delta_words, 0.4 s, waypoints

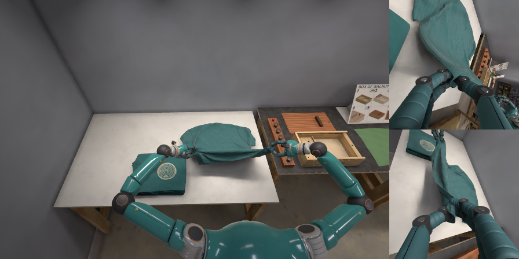R 421 914 645, -68 58 45, 12 -51 85, 0, tips 0 -5 144, 12 -1 145, -12 6 148. L -12 990 674, 64 64 43, 57 -77 30, 0, tips 0 5 146, 12 -3 146, -12 -6 148. Base. Camera 1201, 0 76 65, 100 1 0

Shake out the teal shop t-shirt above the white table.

R right 2 down 37 near 52 tipnear 3 ccw 2 tipright 2t500529480i500479487m500472483 L down 32 near 46 tipnear 1 cw 5 tipleft 3t500466476i500523486m500529483 B500500500
